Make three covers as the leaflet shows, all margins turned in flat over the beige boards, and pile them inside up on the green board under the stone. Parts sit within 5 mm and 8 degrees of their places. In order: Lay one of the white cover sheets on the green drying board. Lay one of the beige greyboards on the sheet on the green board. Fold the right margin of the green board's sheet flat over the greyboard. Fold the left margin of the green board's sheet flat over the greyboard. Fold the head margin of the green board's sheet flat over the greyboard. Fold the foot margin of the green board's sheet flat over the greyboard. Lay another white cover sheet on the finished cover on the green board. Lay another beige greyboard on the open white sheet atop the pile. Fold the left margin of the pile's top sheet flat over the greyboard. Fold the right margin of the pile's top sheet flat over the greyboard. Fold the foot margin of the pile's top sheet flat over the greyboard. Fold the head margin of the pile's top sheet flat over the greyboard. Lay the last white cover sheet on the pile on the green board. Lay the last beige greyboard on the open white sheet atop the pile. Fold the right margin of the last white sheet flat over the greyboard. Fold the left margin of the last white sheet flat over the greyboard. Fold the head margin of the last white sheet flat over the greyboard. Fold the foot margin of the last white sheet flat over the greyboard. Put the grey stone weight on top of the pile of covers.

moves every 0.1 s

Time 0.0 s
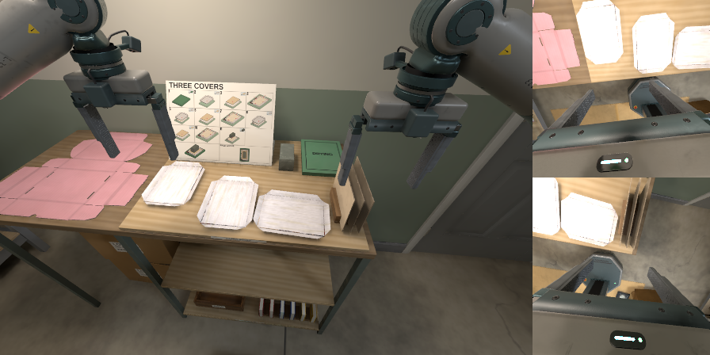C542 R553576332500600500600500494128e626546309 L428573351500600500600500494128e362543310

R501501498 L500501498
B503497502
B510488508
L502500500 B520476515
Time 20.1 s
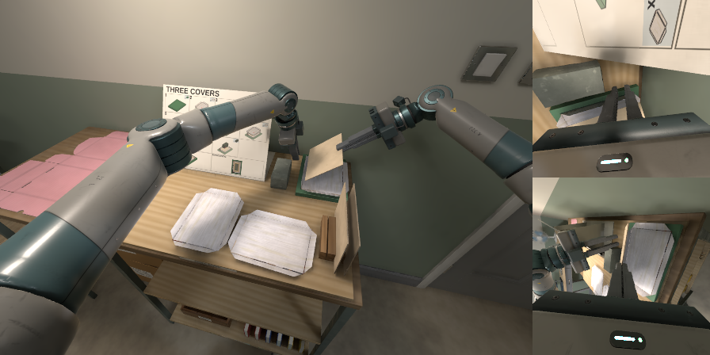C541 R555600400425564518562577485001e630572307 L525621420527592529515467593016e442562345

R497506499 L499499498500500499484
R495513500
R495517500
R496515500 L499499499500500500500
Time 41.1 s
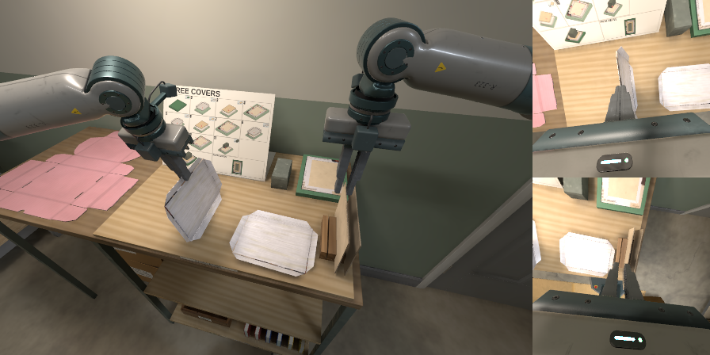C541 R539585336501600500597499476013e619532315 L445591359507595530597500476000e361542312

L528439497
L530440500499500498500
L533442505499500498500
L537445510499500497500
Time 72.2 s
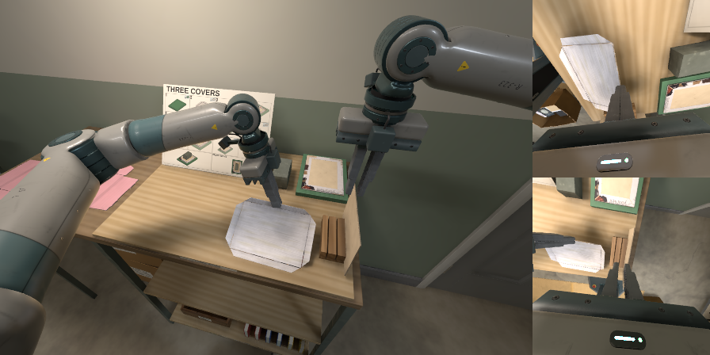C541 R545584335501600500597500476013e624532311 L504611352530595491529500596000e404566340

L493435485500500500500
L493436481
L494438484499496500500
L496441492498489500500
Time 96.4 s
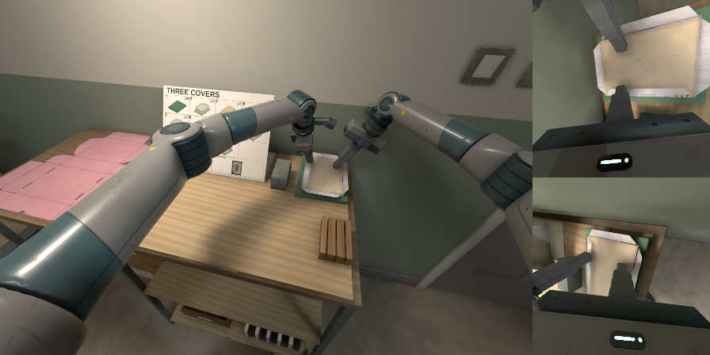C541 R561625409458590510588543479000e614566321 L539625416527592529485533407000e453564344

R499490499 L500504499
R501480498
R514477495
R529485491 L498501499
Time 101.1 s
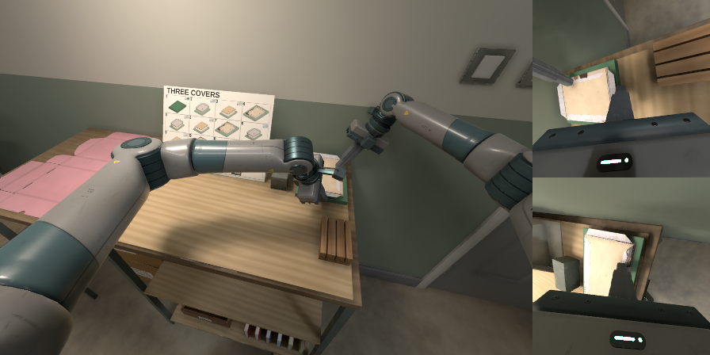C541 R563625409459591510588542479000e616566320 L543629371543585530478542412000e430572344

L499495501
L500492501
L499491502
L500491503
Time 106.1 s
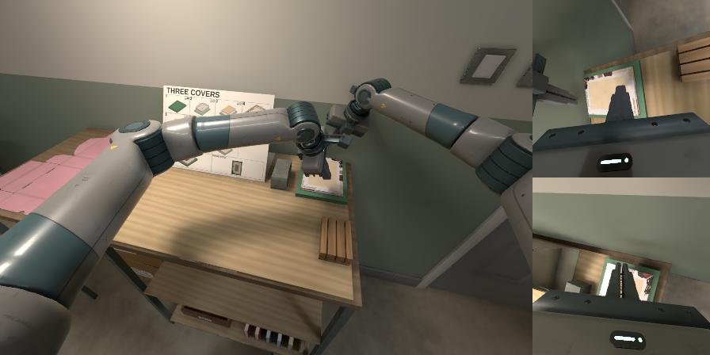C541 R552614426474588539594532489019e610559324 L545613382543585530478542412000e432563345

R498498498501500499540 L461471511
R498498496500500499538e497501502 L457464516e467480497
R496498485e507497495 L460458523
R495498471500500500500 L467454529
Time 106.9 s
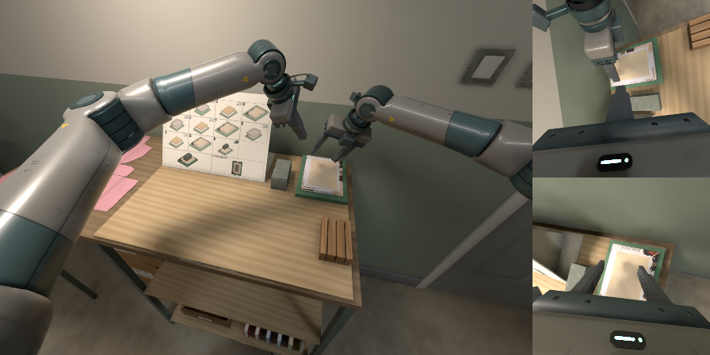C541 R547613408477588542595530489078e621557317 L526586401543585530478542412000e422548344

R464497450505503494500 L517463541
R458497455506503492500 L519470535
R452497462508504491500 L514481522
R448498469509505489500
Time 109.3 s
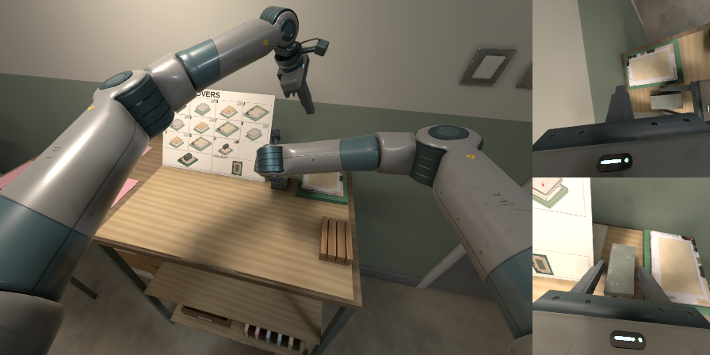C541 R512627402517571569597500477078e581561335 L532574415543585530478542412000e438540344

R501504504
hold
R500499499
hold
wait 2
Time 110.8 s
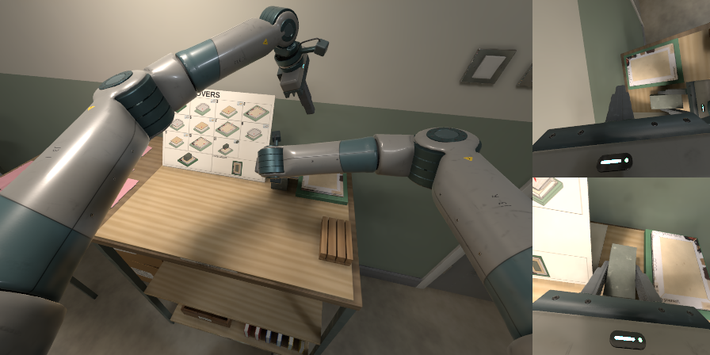C541 R512629403516571569597500477056e581562335 L532574415543585530478542412000e438540344

R501479499500500500490
R502464499
R505452499
R516449498
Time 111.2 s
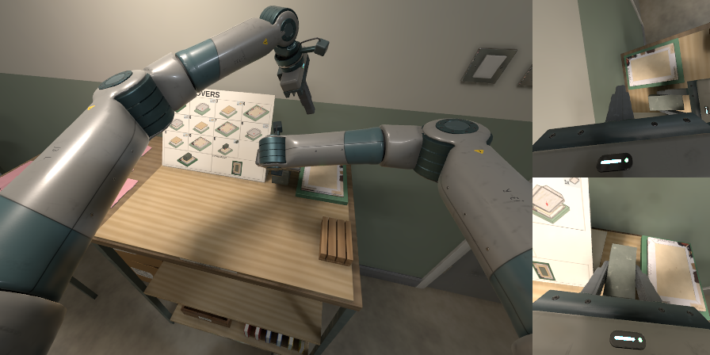C541 R513620403516571568597500477056e582556334 L532574415543585530478542412000e438540344

R532452499
R548461500
R558473501
R562485501
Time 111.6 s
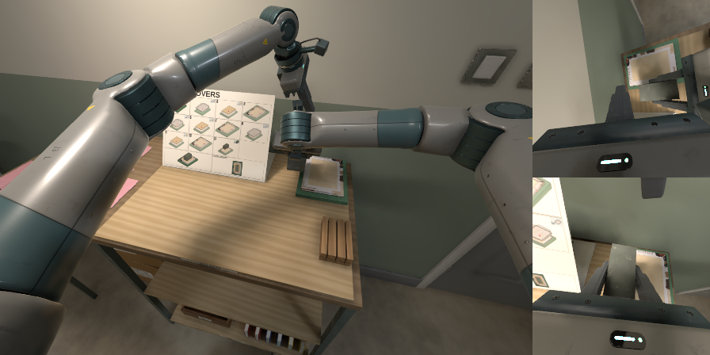C541 R527607404516571568597500477056e596548330 L532574415543585530478542412000e438540344

R563497501
R554511500
R540523500
R523525498
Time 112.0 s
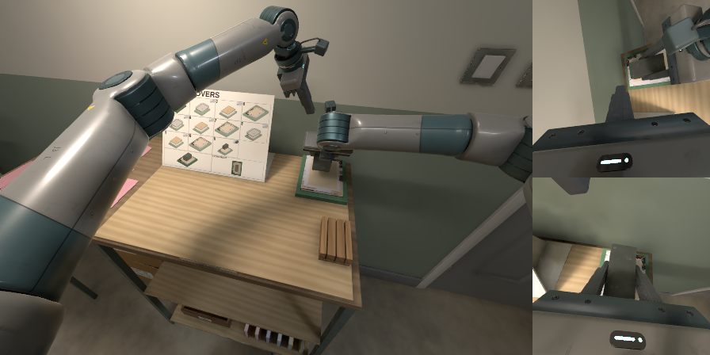C541 R547610405516571569597500477056e612550322 L532574415543585530478542412000e438540344

R510515498
hold
hold
hold
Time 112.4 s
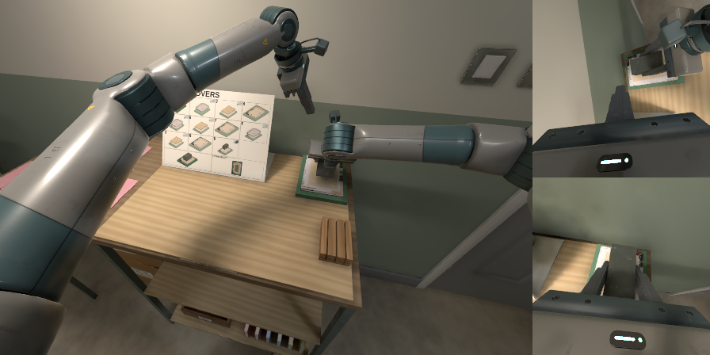C541 R550615404516571568597500477056e614552321 L532574415543585530478542412000e438540344

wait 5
R498496498
hold
hold
hold
R499503499
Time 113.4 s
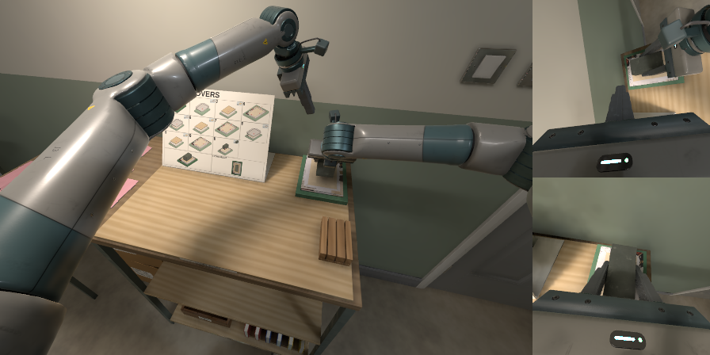C541 R549615405516571568597500477056e614552321 L532574415543585530478542412000e438540344

R499510499
R499513499
R499512499
R498509498
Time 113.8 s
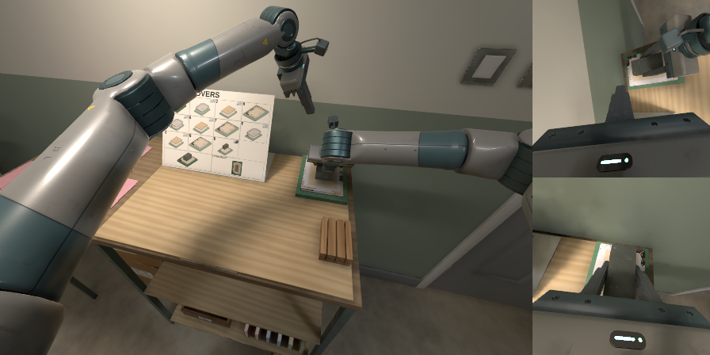C541 R549619405516571568597500477056e613555322 L532574415543585530478542412000e438540344

R498507498
hold
R499500498
hold
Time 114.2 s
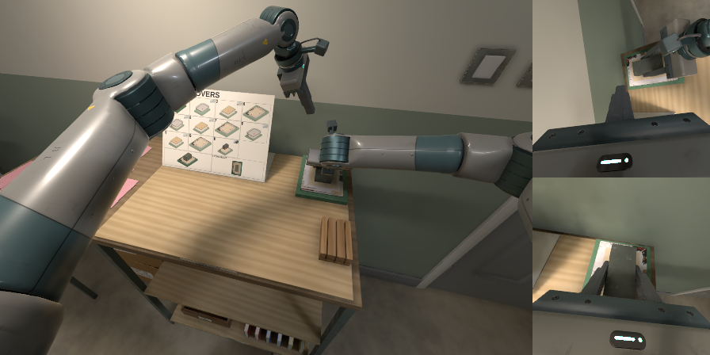C541 R549622405516571569597500477056e613557322 L532574415543585530478542412000e438540344

hold
R499497498
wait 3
R499499499500500500522 L499498498500500500540
L499498498500500500540
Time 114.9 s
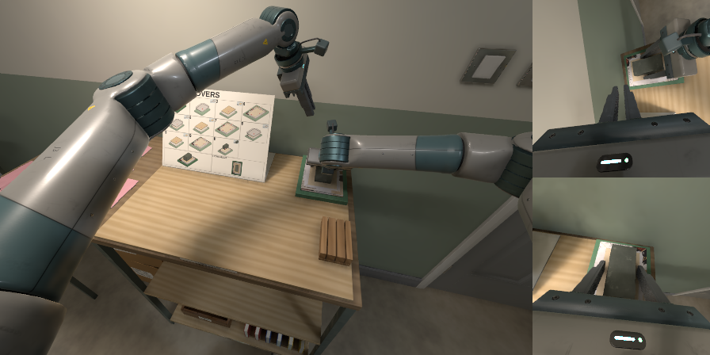C541 R549621405516571569597500477078e613557322 L532574415543585530478542412028e438540344

L499499498500500500540
L499499499500500500520
hold
L499499499
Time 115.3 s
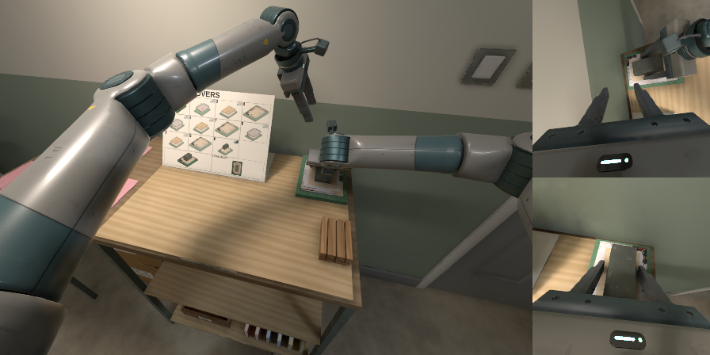C541 R549622405516571569597500477078e613557322 L532574415543585530478542412060e438540344

R498495495
R496485485
R494474473
R491463462
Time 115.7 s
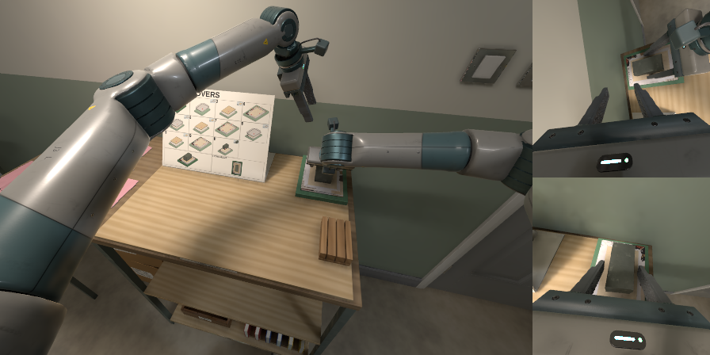C541 R548616400516571569597500477078e614555321 L532574415543585530478542412060e438540344

R491457456
R494455451
R498458450
R502465452
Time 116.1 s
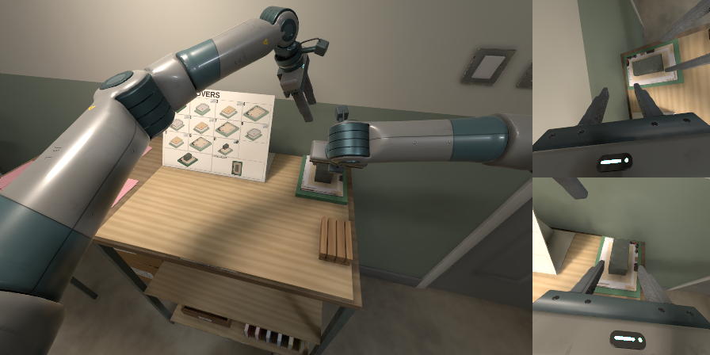C541 R546601383516570569597500477078e617546319 L532574415543585530478542412060e438540344

R505474460
R504485475
hold
hold
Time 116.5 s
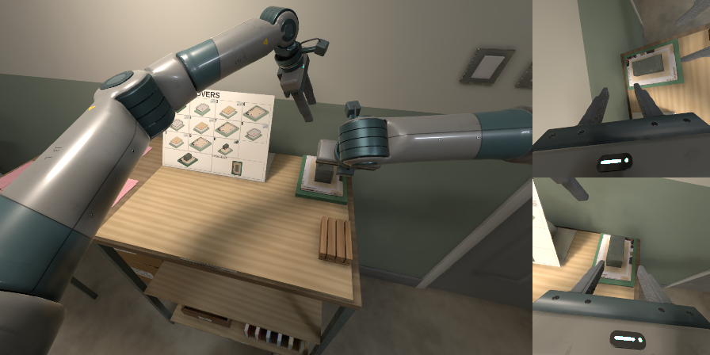C541 R548597375516571569597500477078e620542317 L532574415543585530478542412060e438540344

hold
hold
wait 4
R500499499
hold
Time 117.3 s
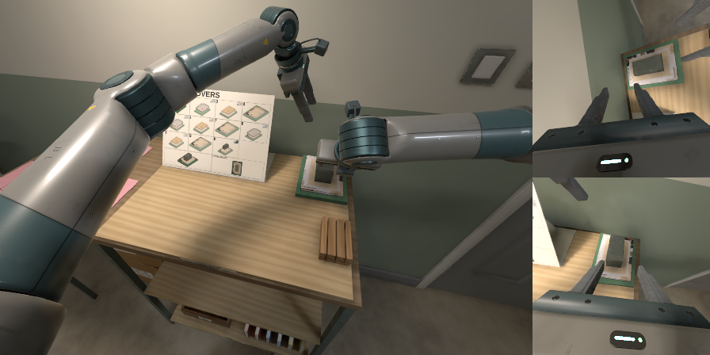C541 R548597375516571569597500477078e620542316 L532574415543585530478542412060e438540344

hold
R499499499
hold
hold
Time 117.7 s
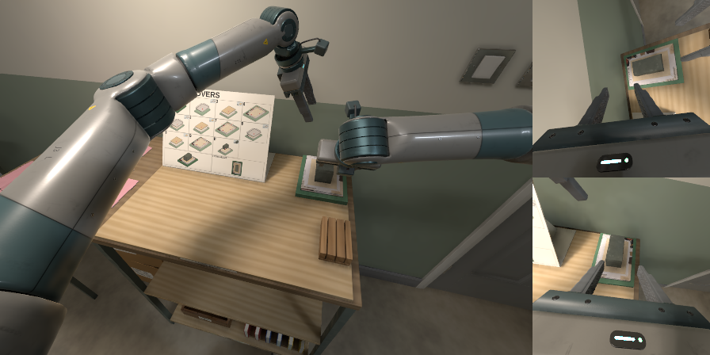C541 R548597375516571569597500477078e620542316 L532574415543585530478542412060e438540344

hold
hold
hold
hold
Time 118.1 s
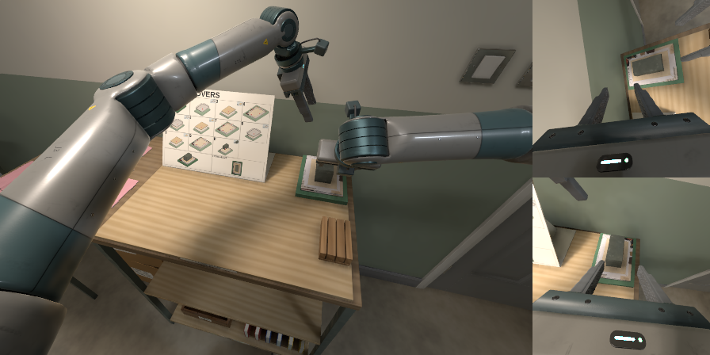C541 R548597375516571569597500477078e620542316 L532574415543585530478542412060e438540344

done
